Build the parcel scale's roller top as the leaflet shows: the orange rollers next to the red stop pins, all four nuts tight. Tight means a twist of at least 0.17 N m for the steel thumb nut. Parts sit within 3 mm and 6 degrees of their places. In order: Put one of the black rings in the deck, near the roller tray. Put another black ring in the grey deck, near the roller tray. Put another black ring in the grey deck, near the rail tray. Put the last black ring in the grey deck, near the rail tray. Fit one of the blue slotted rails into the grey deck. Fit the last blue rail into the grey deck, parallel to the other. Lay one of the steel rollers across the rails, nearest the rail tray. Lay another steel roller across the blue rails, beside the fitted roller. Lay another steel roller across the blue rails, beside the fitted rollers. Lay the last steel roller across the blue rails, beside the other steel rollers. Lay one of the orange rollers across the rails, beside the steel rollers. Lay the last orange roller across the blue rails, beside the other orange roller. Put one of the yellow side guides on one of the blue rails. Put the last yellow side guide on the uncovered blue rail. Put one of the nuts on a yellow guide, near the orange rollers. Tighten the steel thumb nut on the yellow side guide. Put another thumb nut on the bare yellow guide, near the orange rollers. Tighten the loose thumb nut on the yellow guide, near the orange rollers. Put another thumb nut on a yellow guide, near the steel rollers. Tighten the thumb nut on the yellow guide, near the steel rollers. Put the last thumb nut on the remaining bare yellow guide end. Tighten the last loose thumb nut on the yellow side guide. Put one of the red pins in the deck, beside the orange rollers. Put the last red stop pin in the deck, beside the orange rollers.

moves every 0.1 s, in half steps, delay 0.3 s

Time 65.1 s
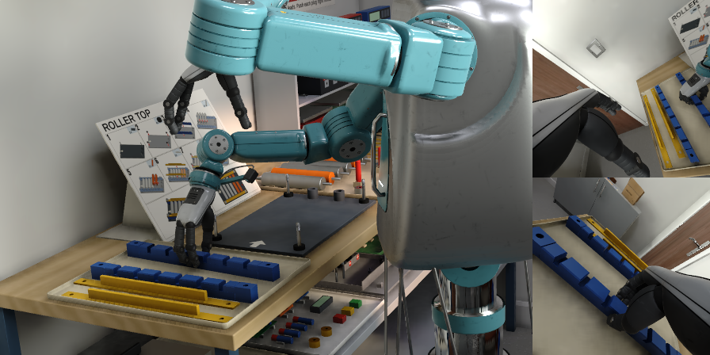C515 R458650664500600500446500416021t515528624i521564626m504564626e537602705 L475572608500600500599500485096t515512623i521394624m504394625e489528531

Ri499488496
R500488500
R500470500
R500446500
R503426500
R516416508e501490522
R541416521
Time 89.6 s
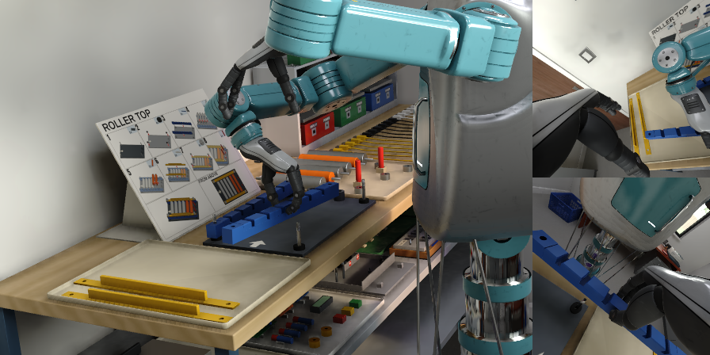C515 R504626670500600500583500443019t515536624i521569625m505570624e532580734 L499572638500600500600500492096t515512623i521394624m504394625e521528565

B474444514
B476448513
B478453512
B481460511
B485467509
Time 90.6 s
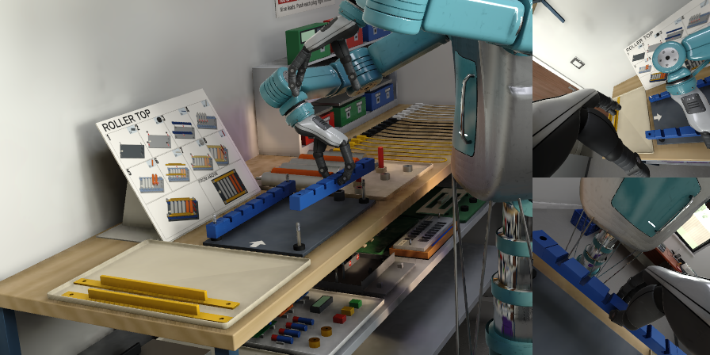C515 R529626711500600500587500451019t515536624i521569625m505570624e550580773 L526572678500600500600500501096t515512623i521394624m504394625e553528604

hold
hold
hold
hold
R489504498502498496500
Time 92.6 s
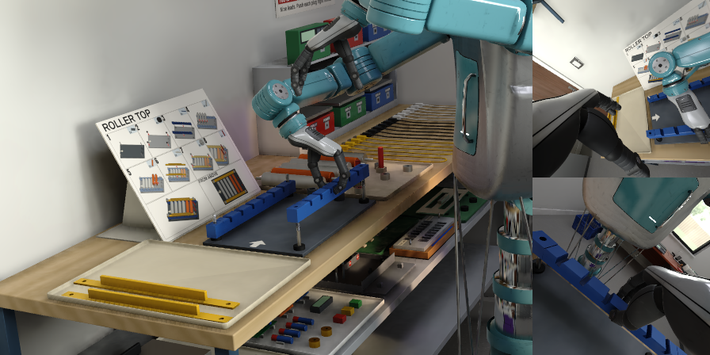C515 R526632712505600501588497453019t515535624i521569625m505570624e549579769 L527572679500600500600500501096t515512623i521394624m504394625e554528606

R500508500
R500510500
hold
hold
R500500500t500511496i500490497
R501494502
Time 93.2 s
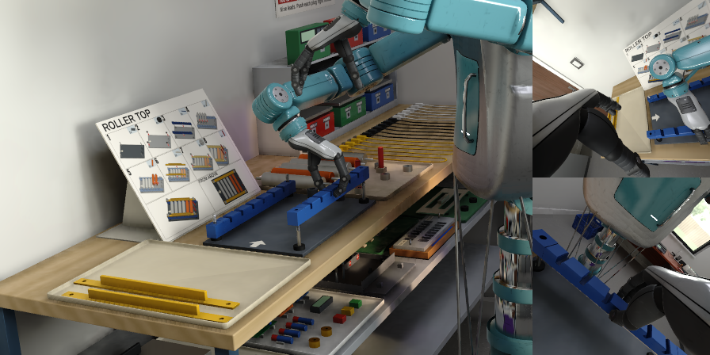C515 R526633712505600501588497453019t515535624i521569625m505570624e549580768 L527572679500600500600500501096t515512623i521394624m504394625e554528606

R502494503
R505496504
R506500501t502513496
R502504499
R500506500
R500506500
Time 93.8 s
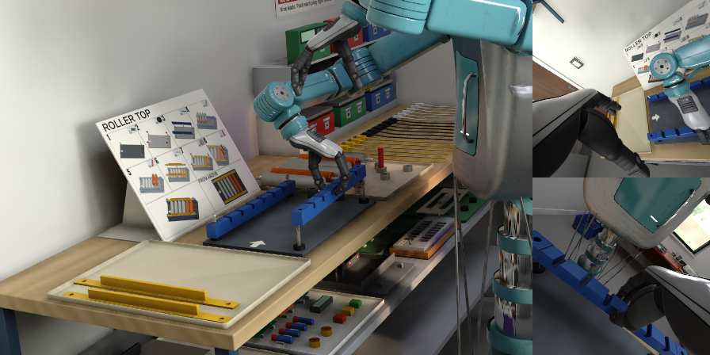C515 R526633712504600501588497453019t514534624i521568625m505569624e549580769 L527572679500600500600500501096t515512623i521394624m504394625e554528606

R500508500
R500512500
hold
hold
R500496500
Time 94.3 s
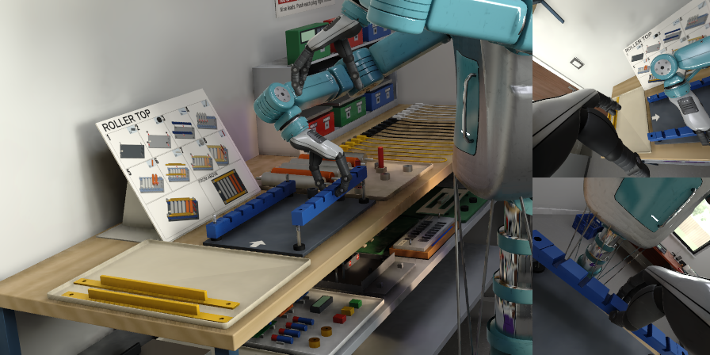C515 R526633712504600501588497453019t515534624i521568624m505569624e550580769 L527572679500600500600500501096t515512623i521394624m504394625e554528606

R500482500
R500470500501500502500
R501462502500500503500
R501474502
R500490500
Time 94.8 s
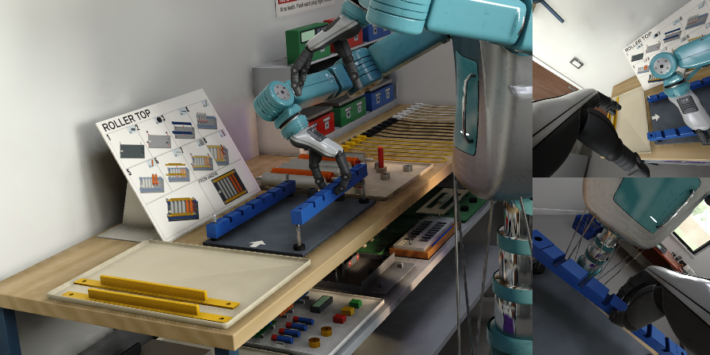C515 R526631712504600502588497453019t515534624i521568624m505569624e549579770 L527572679500600500600500501096t515512623i521394624m504394625e554528606

R500498500500500500500t503514496
hold
R500498500
R502504499501502502500
R502516499502506503500
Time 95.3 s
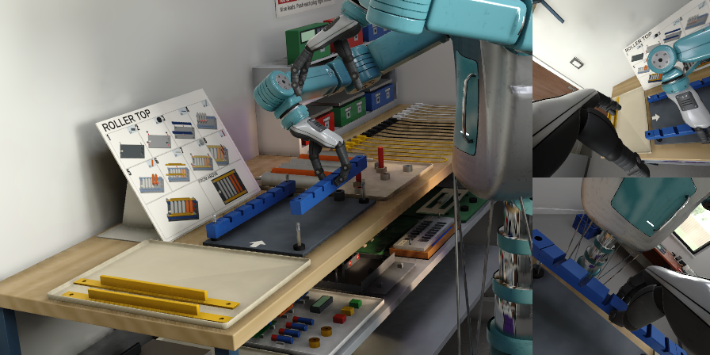C515 R526627712503600501588498453019t515534624i521568624m505569624e549579771 L527572679500600500600500501096t515512623i521394624m504394625e554528606

R503524500501508504500
R503522500
R500516500501502502500
R500510500
R500506500
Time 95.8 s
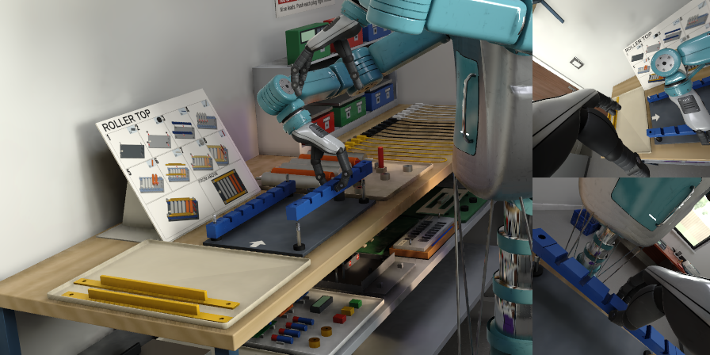C515 R527631712501600502586501449019t516534624i521568624m505569624e550580772 L527572679500600500600500501096t515512623i521394624m504394625e554528606

R500506500
R500508500
R500510500
R500512500
hold
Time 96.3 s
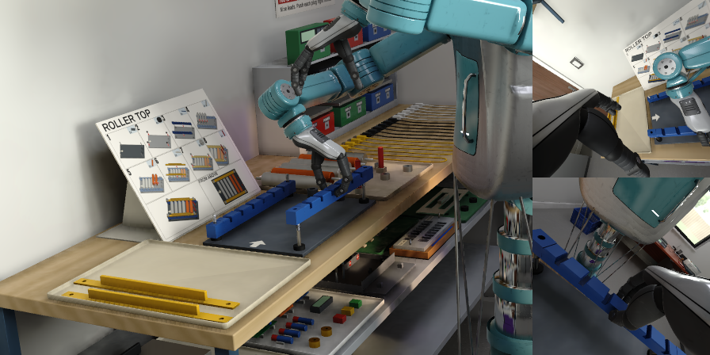C515 R527633712500600503586501449019t516534624i521568624m505569624e550581772 L527572679500600500600500501096t515512623i521394624m504394625e554528606

R500510500
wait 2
R500502500
R500494500
R499494498500496500500
R499496496500492500500
R500500497
R500504500
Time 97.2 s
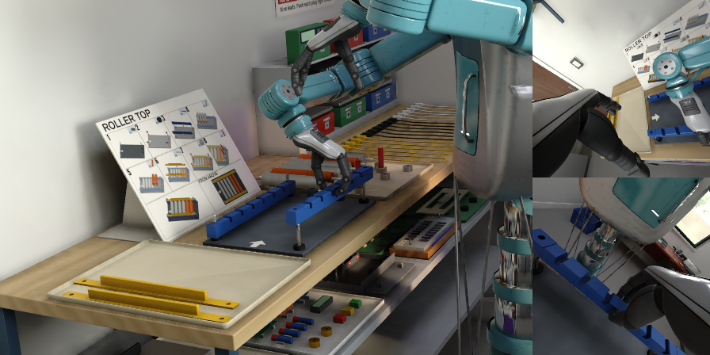C515 R527633712500600503586501449019t516534624i521568624m505569624e550581772 L527572679500600500600500501096t515512623i521394624m504394625e554528606

R500506500
R500506500
R500506500
R500506500
hold
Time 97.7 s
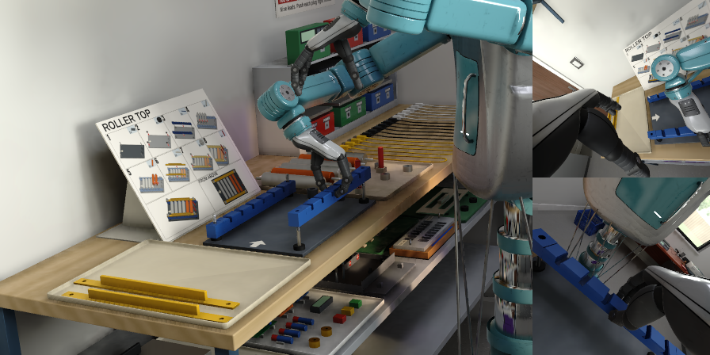C515 R527634712500600503588501452019t516534624i521568624m505569624e550581770 L527572679500600500600500501096t515512623i521394624m504394625e554528606

hold
hold
R500504500
R500512500
R500516500
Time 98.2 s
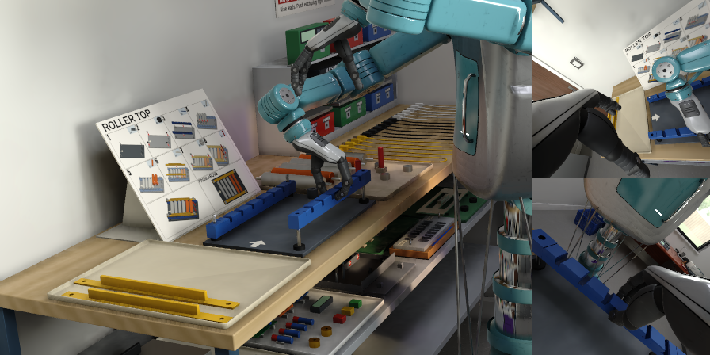C515 R527635712500600503588501452019t516534624i521568624m505569624e550582770 L527572679500600500600500501096t515512623i521394624m504394625e554528606

R500514500
hold
hold
hold
R500508500t501514496
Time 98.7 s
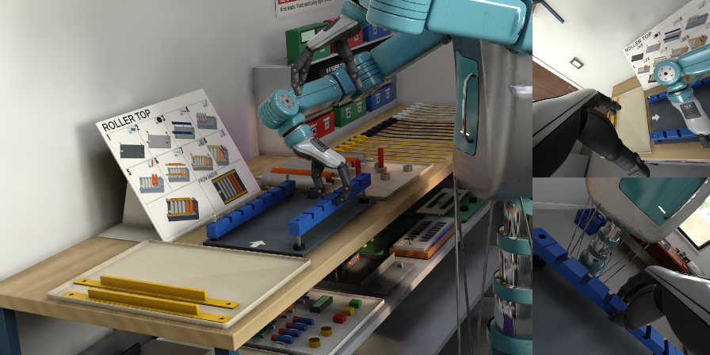C515 R527638712500600503588501452019t516534624i521568624m505569624e551583769 L527572679500600500600500501096t515512623i521394624m504394625e554528606

R500518500
R502524499
R500524500e501502494
R500522500e501500494
R499516498
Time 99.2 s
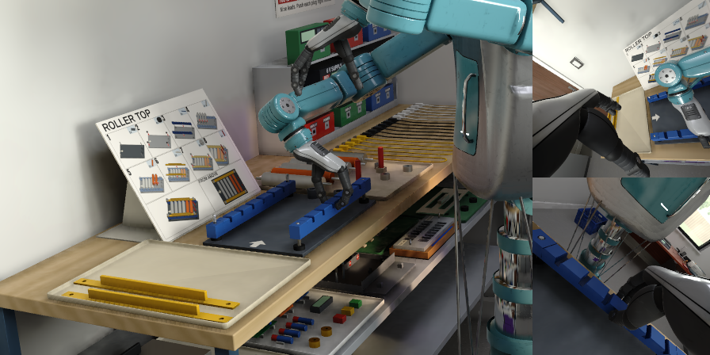C515 R527641712500600503588501452019t515534624i521568624m505569624e551583768 L527572679500600500600500501096t515512623i521394624m504394625e554528606

R500510500
R500502500
hold
hold
R500502500t500507498i500495499m500498500
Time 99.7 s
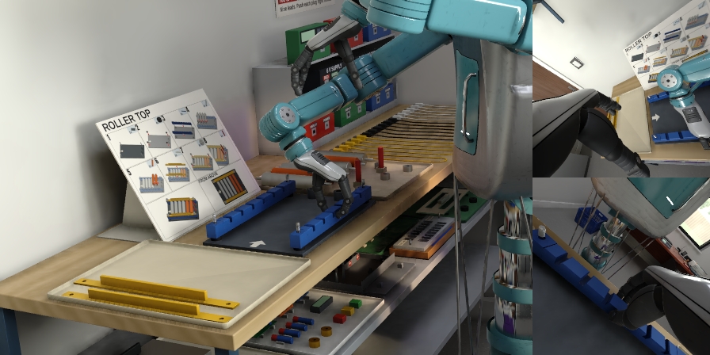C515 R527645712500600503588501452019t515535624i521568624m505569624e552584767 L527572679500600500600500501096t515512623i521394624m504394625e554528606

Rt500499500i500499500m500499500
Ri500501500m500501500
Rt500499500i500502500m500502500
Rt500498500i500502500m500503500
Rt500497500i500503500m500503500
Rt500490500i500506500m500506500
Rt500489500m500504501
Ri500502501m500501501
Ri500499501m500498501
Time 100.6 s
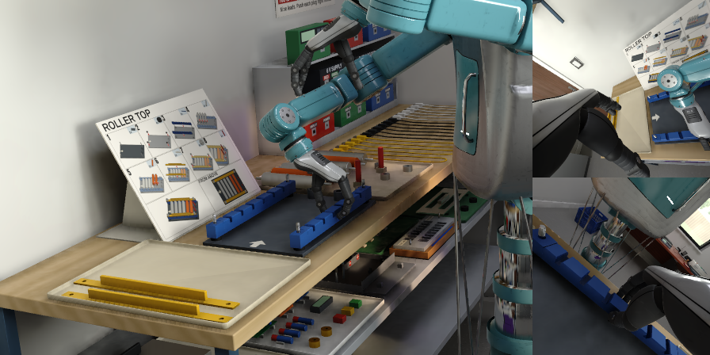C515 R527645712500600503588501452028t515530625i521572625m505573624e552584767 L527572679500600500600500501096t515512623i521394624m504394625e554528606

R500490500i500497500m500497500
R500474500
R500452503500506500500
R499436508498520501500
R493432530498534501500
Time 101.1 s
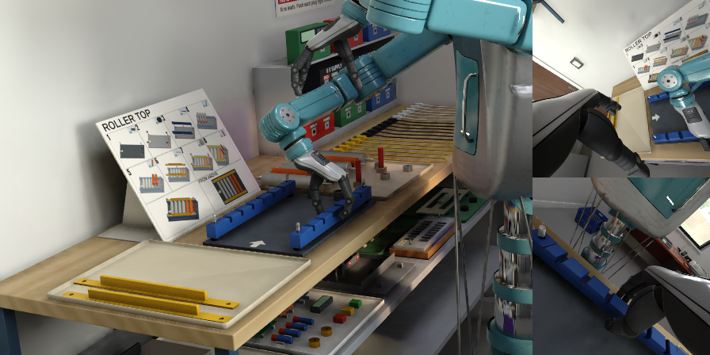C515 R527645711500600503588501452039t515521625i521575626m505574626e552584767 L527572679500600500600500501096t515512623i521394624m504394625e554528606

R486436561499546498500
R478454590499554498500
R472478612499558498500e542490614
R471494623499560498500e553488613
R470498629498562501500
